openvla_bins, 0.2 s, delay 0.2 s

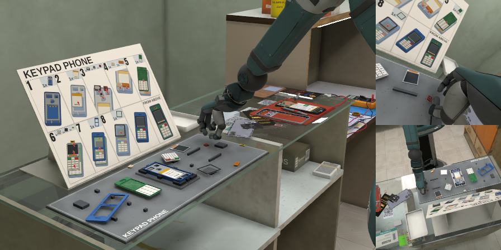R 58 37 1419, -15 95 28, -53 -32 78, 6, tips 18 32 106, 18 63 108, 6 44 74. Camera 534, -1 -94 -33

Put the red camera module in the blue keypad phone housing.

128 128 128 128 128 128 16 128 128 128 128 128 128 128 128 128
